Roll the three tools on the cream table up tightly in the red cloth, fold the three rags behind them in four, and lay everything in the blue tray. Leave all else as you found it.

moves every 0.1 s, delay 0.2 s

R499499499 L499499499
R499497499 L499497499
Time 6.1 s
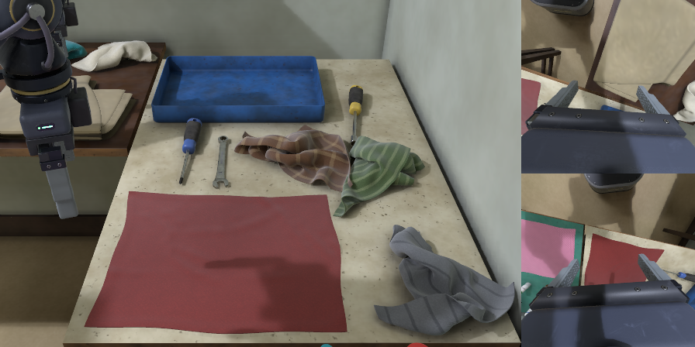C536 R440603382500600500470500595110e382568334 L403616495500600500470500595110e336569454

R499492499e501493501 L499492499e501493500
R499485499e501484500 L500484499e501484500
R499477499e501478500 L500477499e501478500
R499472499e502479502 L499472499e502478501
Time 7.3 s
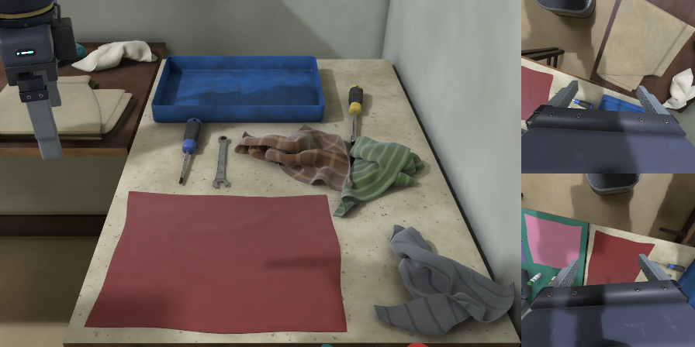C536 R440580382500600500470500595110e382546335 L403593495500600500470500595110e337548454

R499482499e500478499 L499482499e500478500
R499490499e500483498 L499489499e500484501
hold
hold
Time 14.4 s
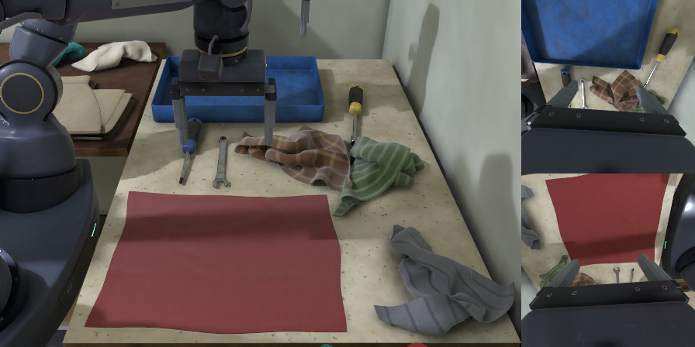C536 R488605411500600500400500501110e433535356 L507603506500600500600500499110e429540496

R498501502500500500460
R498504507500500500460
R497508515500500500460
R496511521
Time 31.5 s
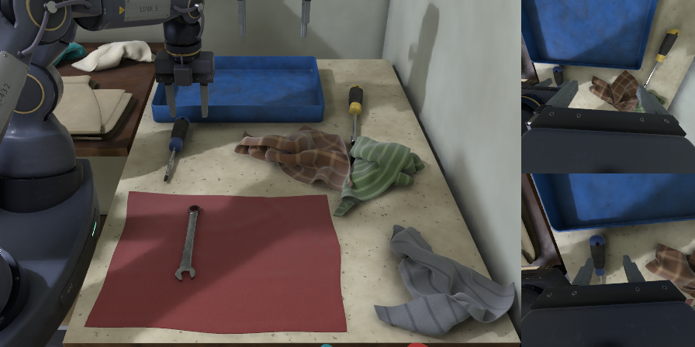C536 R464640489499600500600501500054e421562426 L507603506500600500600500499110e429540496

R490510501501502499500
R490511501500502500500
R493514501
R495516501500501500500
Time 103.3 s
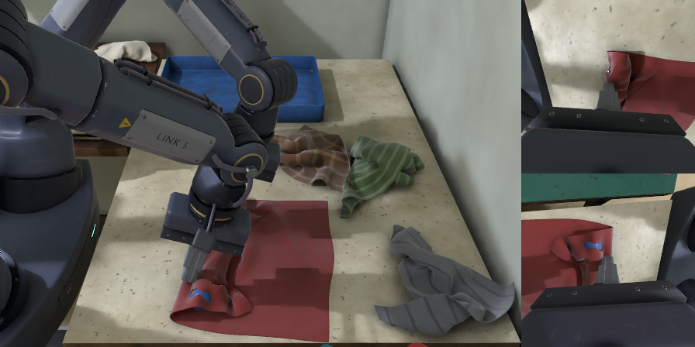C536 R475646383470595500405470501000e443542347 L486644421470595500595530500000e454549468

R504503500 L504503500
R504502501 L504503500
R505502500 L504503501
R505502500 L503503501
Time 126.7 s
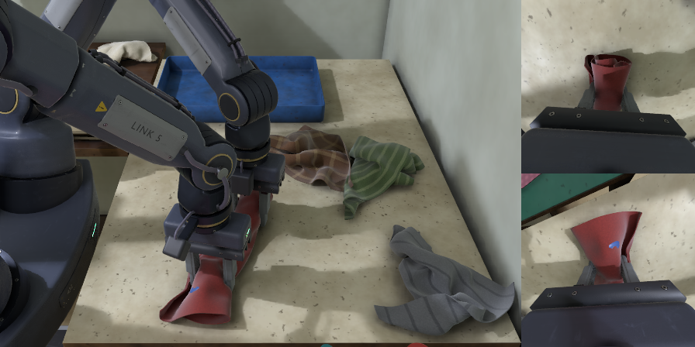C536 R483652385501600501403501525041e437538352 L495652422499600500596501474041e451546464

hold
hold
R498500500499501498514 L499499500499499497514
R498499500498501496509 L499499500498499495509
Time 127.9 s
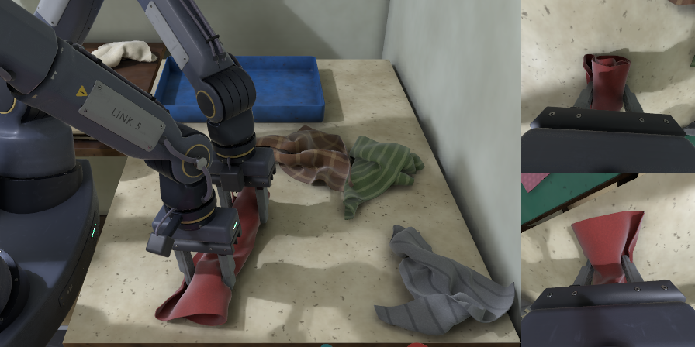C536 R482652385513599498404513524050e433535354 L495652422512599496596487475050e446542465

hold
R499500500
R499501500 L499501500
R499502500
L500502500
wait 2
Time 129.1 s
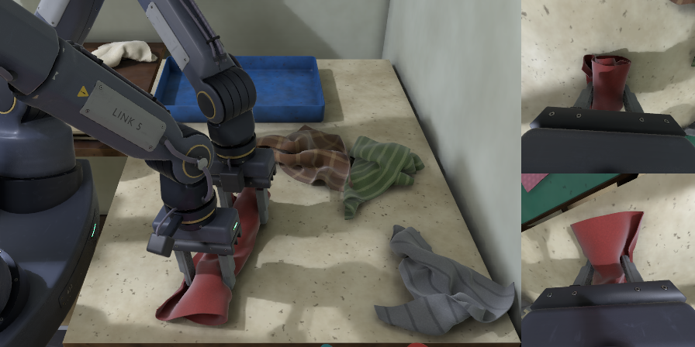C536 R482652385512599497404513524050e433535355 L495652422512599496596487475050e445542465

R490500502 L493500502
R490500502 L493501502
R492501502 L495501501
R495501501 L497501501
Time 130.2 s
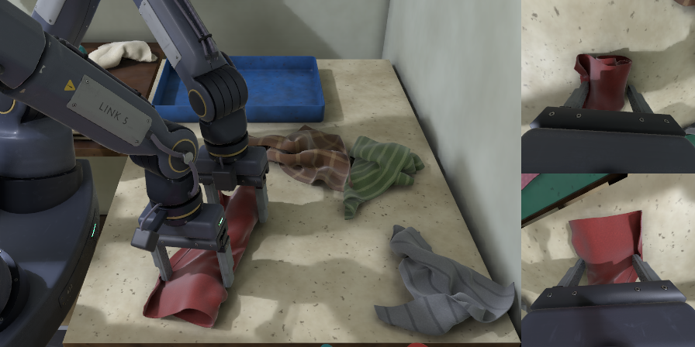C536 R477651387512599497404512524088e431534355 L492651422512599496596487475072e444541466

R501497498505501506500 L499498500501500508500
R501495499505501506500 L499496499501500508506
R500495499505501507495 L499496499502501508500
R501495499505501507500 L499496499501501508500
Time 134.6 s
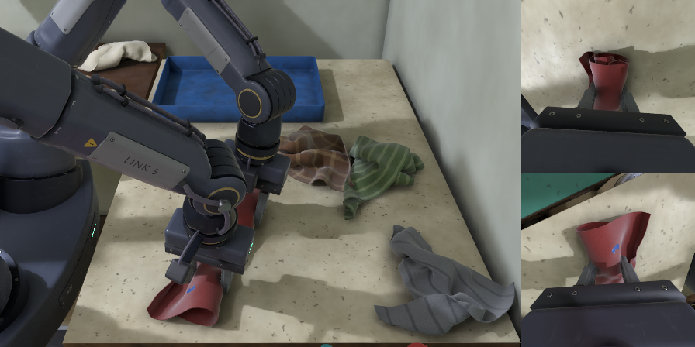C536 R481651385491598520404486526042e438540342 L493651422484599500595516472041e454549465

hold
R499499501 L498500501
R499496501 L498497501
R499492501 L499493501
R499487501 L499488501500499499504
R499483502500501500500 L499483501500500499500
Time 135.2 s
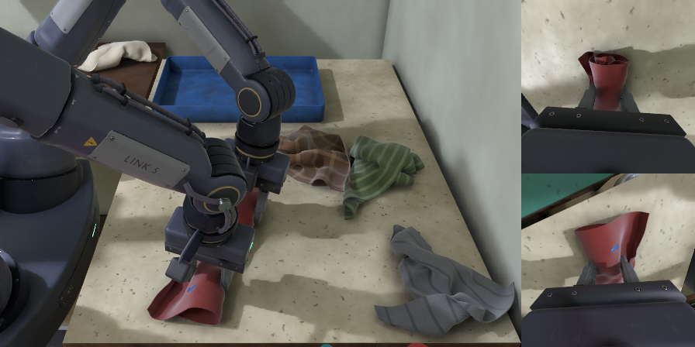C536 R481649385491598520404486526042e437540342 L493649422484599500595516472040e454548466

R498480503499502500504 L499481502
R498478505499503500500 L501479504500501500500
R498478508500504500500 L501479506500502500500
R497478510500505500500 L502478508500503500500
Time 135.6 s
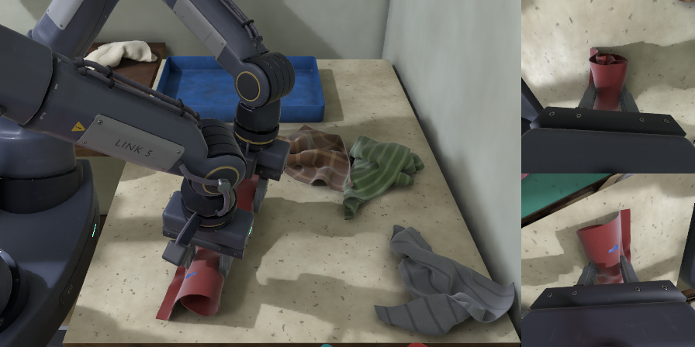C536 R481642386491598519405486527041e433537342 L493642423484599500594515471040e450546468

R496477512500505500500 L502478509500504500500
R496478514500506500500 L502479510500505500500
R496481516500507500500 L502481512500506500500
R496486521500508500500 L503486514500507500500
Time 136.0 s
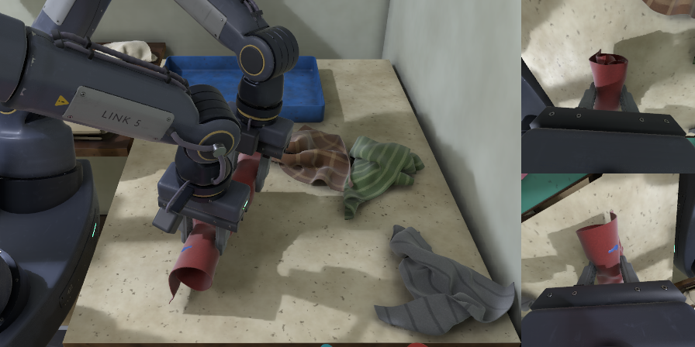C536 R480633390492598520407486533041e428535343 L494634427484599501593515465040e447543470

R495489526500509501500 L503490517500508500500
R494493530501511501500 L502494520500509500500
R494495532501511500500 L502495521500510501500
R494496534501512500500 L502496520501511501500
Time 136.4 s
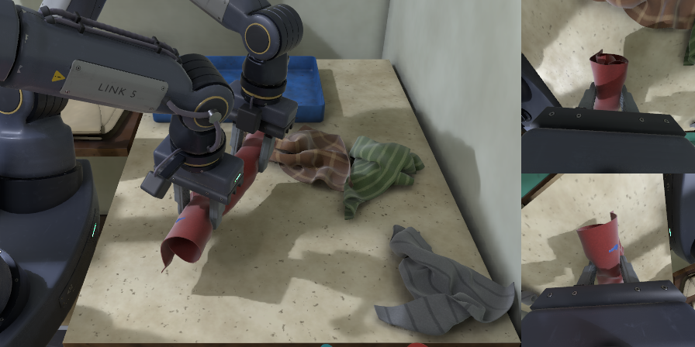C536 R477629401494598521412485545041e427534346 L496629435484599503587516454040e445543474

R494496534501512500500 L502497520500511501500
R495496535502512500500 L502497520500511501500
R495496536502512500500 L502497520500511501500
R495496535502512500500 L502497519500511501500
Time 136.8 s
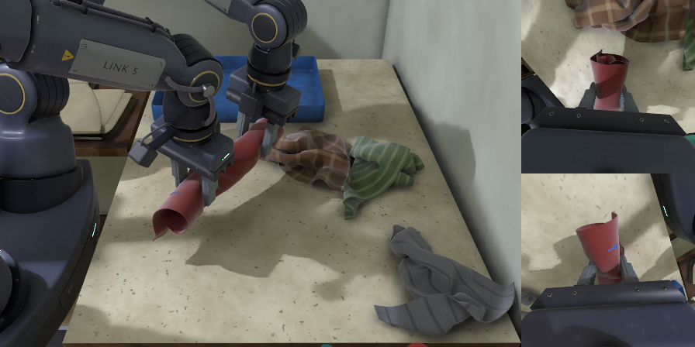C536 R475628413496598522419484556041e428533352 L498628444484598507581517443040e444543478

R495496536502512500500 L501497520500511501500
R495495535502512500500 L501496519500511501500
R495495535501512500500 L502496519500511501500
R495496535501512500504 L502497519499511501504
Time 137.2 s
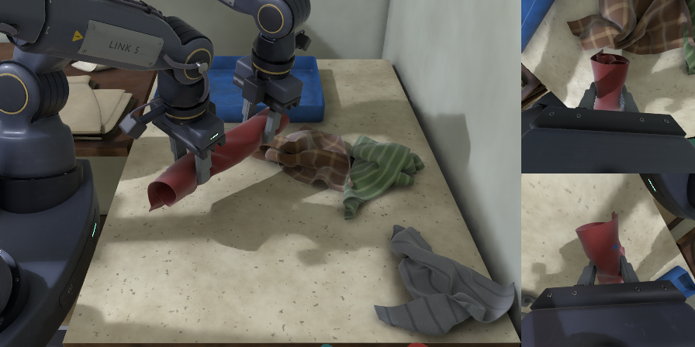C536 R473627426498597523428483567041e429533359 L500627453484598511571519432039e443543481

R495496535502512500500 L502497520499511501500
R496496535502512500500 L502497520500511501500
R496497534502512500500 L502497519501511501500
R496499534502513500500 L501499517500512500500
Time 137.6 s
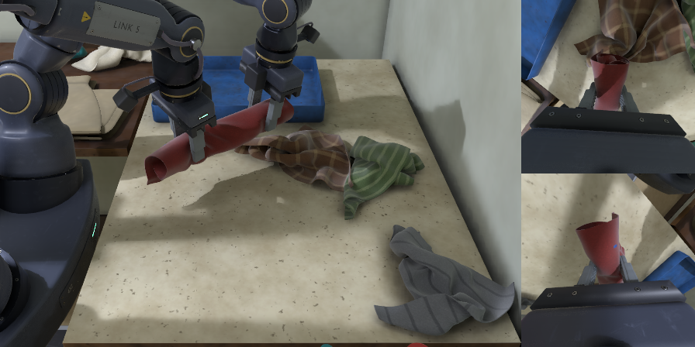C536 R470625439501597523439482577040e429534368 L501626462485598513560520422039e442543484

R497500533502513500500 L500500517500512500500
R498501533501513500500 L499501515501512501500
R499501534502513499500 L499501515501512501500
R500501534502513499500 L499502514501512501500
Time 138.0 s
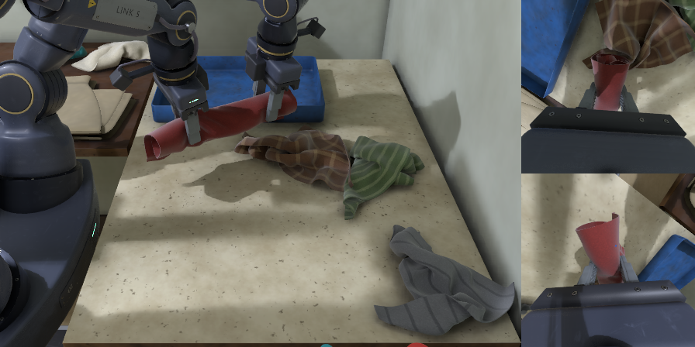C536 R469625453504597524452481586040e429535378 L503626470487598517547521414039e441543487

R501501533502513499500 L498502514500512501500
R501501533502513499500 L497502513501512502500
R501501533502514499504 L497502514501512502500
R501501533502514499504 L498502514501512501500
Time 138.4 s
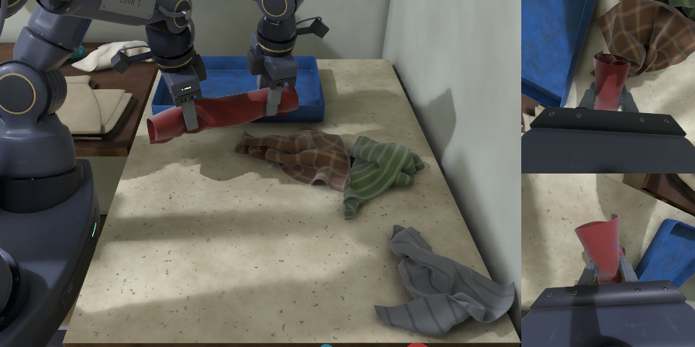C536 R467627466508597523467480592039e428538389 L503627477490597520531522408039e439543489

R501501533502513499500 L498502514501512501500
R501501532502513498500 L498502514501512502500
R501501531502512498500 L498502514501512502500
R501501529502512499500 L498502513501511501500
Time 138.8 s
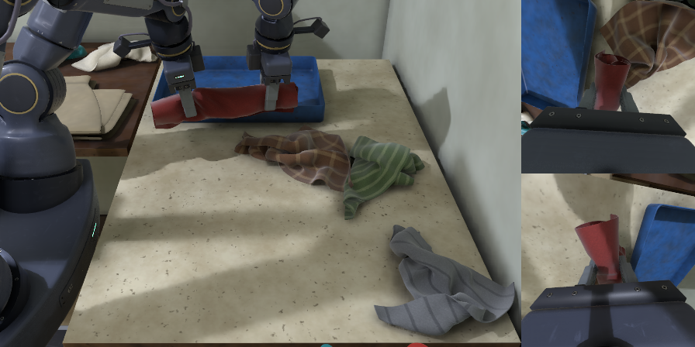C536 R466627479512597523484479596038e425542401 L504628484493597523515524404039e438543492

R501501525502510499500 L498501511501509501500
R501501518502508499500 L498501507501507501500
R501500511501505499500 L498500504
R501499505
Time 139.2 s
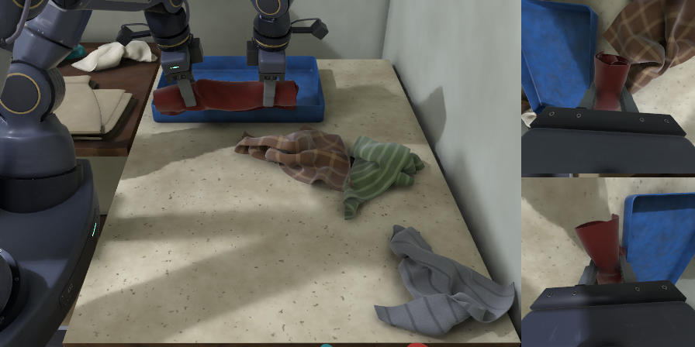C536 R466628490515596523498477597038e423547410 L504628490496597525501525403039e436543493

L498499499500501501500
R501499500501501500500
hold
hold
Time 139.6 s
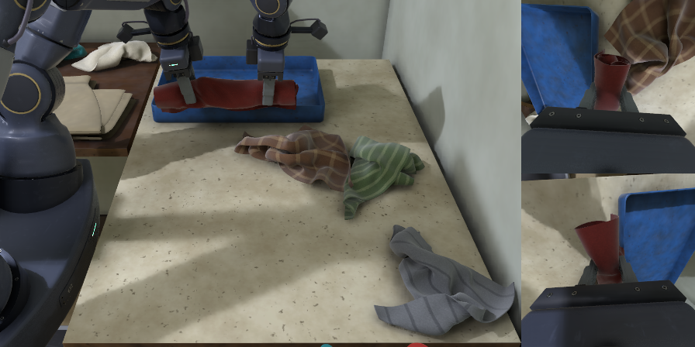C536 R466628491516596522498477597038e423548411 L504628490496597525500525403039e436543494

hold
R502500501 L499500500
R502501503 L499501502501500500500
R502502507501501499500 L499502506
R501503510502501499500 L499502509
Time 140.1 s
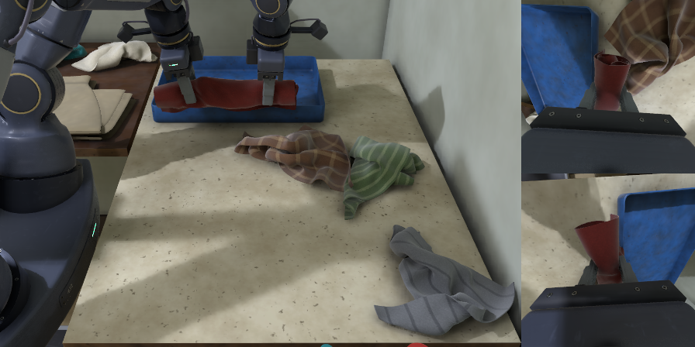C536 R466628492515596523499477597038e423548411 L504629491496597525500525403039e436543494

R502504513 L500503512502500501500
R502504515503500499504 L500504514
R502505515 L501505514502500500500
R501504516503501499500 L500505515502500500500
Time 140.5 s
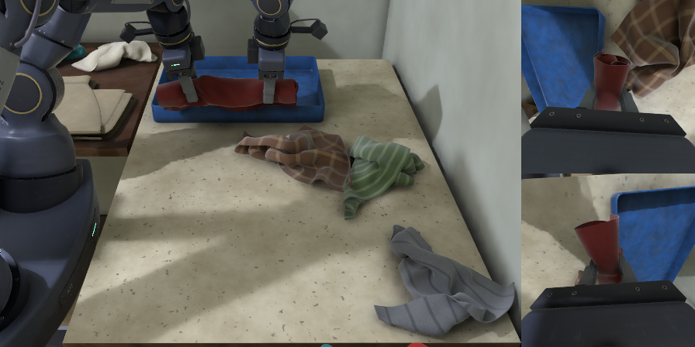C536 R467630497516596525499475597038e424551415 L505630496495596527500527404039e436544495

R501505516 L500505514502500501500
R501505515502500500500 L500505514502500501500
R501505514502500500500 L500506513
R500505513 L500506512
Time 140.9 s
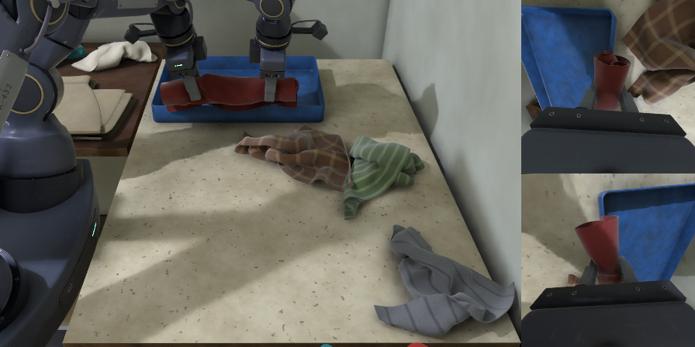C536 R467633503517595527499473596038e425556419 L505633502495596529500529404039e437545496

R500505514 L499506513501500500500
R500506513 L500506513
R500506512 L500507511501500500500
R500507511 L499507510
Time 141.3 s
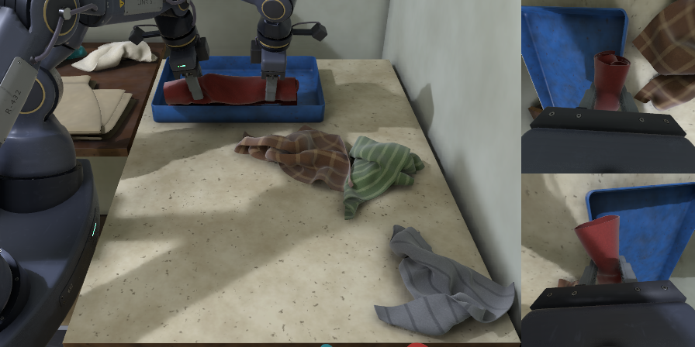C536 R468635509517595527499472596038e426562424 L506635508496596529500529404039e438546498

R500507509502500500500 L499507508
R500507507 L499508506501500500500
R500508506 L499509505
R500509507 L498509505
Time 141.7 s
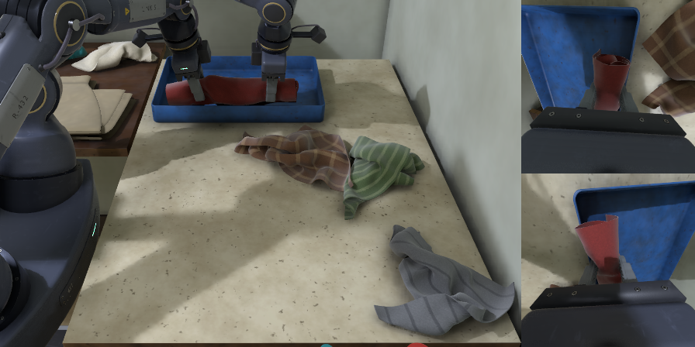C536 R468639513517594529499471596038e426566426 L506639512496595530500530405039e439547499

R500509508 L498510506
R500509508 L498510507
R500508509 L498510508
R500508509 L499509508
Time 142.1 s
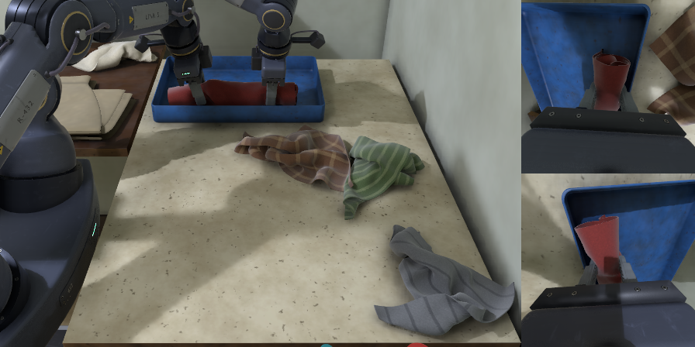C536 R468643516516594528499471596037e427571429 L506643515496595530500530405039e440549500

R500507509 L499509508
R500506508 L499507506
R499505507 L498506505
R499504506 L498505504
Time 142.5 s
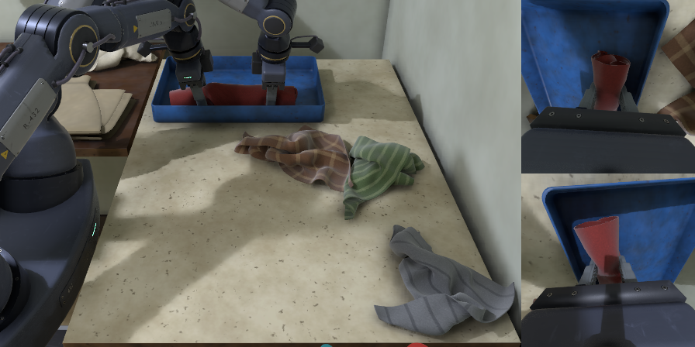C536 R468647520517594528499471596037e427577432 L506647519496595530500530405039e441551502

R499504504 L498504502
R500504503 L499502501
R500504501
hold
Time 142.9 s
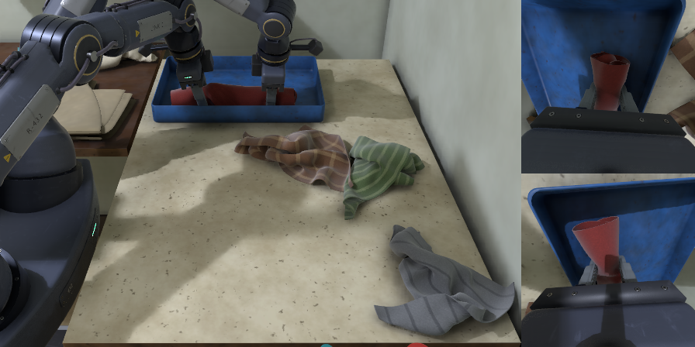C536 R468647522517594529499471596037e427580434 L506648521496595530500530405039e442551502

hold
L499501498
L499502498
L499503497
hold
L498503497
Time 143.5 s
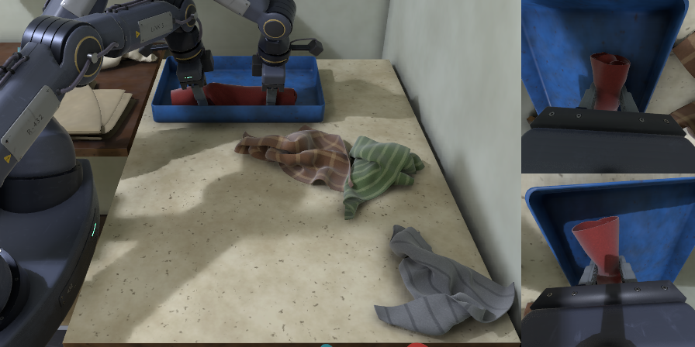C536 R468647522517594529499471596037e427581434 L506649521496595530500530405039e442552503

hold
hold
R499499499500500500500 L499499499500500500500
hold
hold
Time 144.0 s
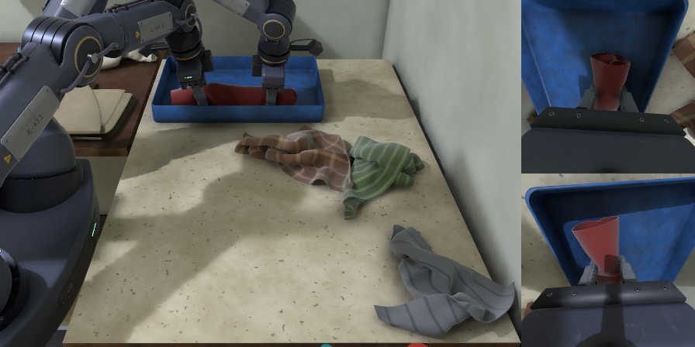C536 R468647522517594528499471596037e427581434 L506648521496595531500531405039e442552502

R499499499
R499498499 L499499499
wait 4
L499499499500500500500
hold
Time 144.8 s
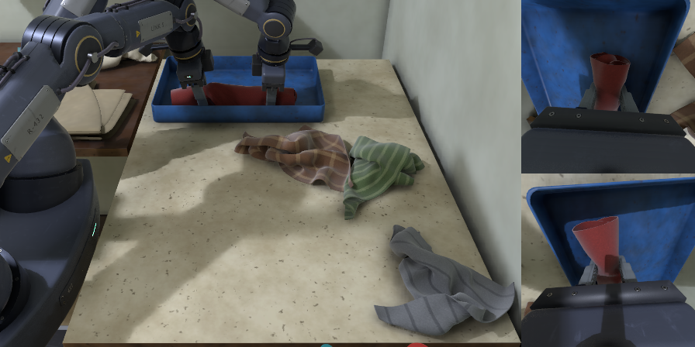C536 R468647522516594528499471596037e427580434 L506648522496595530500530405039e442552503

hold
hold
R499499499500500500515 L499499499501500500514
hold
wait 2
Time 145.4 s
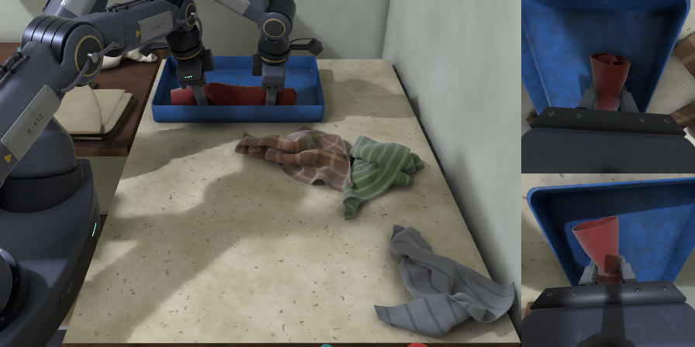C536 R468647522516595528499472596037e427581434 L506649522496595530500530405039e442552503

hold
hold
hold
hold
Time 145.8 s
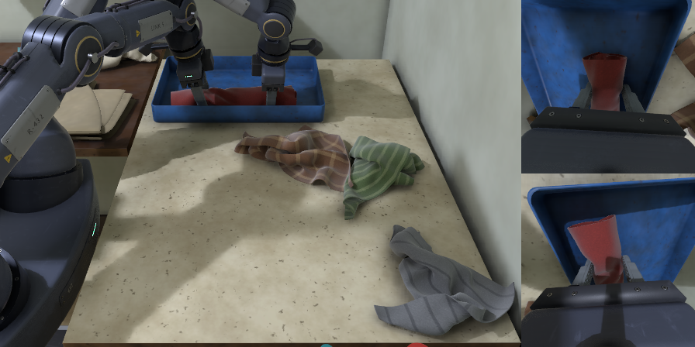C536 R468647522516595528499472596052e427581434 L506649522496595531500531405053e442552502

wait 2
R499500499 L499498497
R498499499501500499500 L499497494
R497493497 L500491493
R496485494 L500483492499500501500
R496478493 L500477492
